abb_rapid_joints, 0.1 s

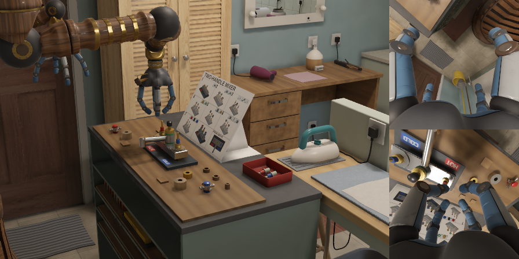R joints 2 95 -110 83 98 -70 5, 650 163 179, 0 0 -100, 29 96 0, 41, tips 0 -31 179, 30 0 179, 0 30 179, -31 0 179. L joints -73 -66 101 143 83 -115 122, 343 487 283, 0 0 -100, 0 -100 0, 195, tips 0 110 179, 110 0 179, 0 -110 179, -110 0 179. Torso joints 454. Base. Camera -133 -1830 884, 40 85 -35, 90 -43 -1
T_ROB_R: MoveAbsJ [1.7,95.1,-110.5,82.5,97.9,-70.3,5.4], vmax, fine, tool0;
T_ROB_R: g_MoveTo 40.9;
T_ROB_R: Set_thumb [0.0,-30.5,179.0];
T_ROB_R: Set_index [30.5,0.0,179.1];
T_ROB_R: Set_middle [0.3,30.0,179.1];
T_ROB_R: Set_ring [-30.7,-0.1,179.0];
T_ROB_L: MoveAbsJ [-72.8,-66.1,100.7,142.7,82.9,-115.2,121.7], vmax, fine, tool0;
T_ROB_L: g_MoveTo 195.4;
T_ROB_L: Set_thumb [0.0,109.7,178.8];
T_ROB_L: Set_index [109.8,0.0,178.8];
T_ROB_L: Set_middle [0.0,-109.8,178.8];
T_ROB_L: Set_ring [-109.8,0.0,178.8];
Set_torso [453.7];
Set_base [0.0,0.0,0.0];

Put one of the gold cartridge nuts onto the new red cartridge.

T_ROB_R: MoveAbsJ [-1.3,94.2,-109.8,80.4,97.6,-71.1,-17.5], vmax, fine, tool0;
T_ROB_R: g_MoveTo 41.0;
T_ROB_R: Set_thumb [0.0,-30.4,179.2];
T_ROB_R: Set_index [30.3,0.2,179.3];
T_ROB_R: Set_middle [0.3,30.4,179.3];
T_ROB_R: Set_ring [-30.3,0.1,179.1];
T_ROB_L: MoveAbsJ [-72.8,-66.1,100.8,142.8,83.1,-115.2,121.8], vmax, fine, tool0;
Set_torso [452.6];
Set_base [0.0,0.1,0.0];
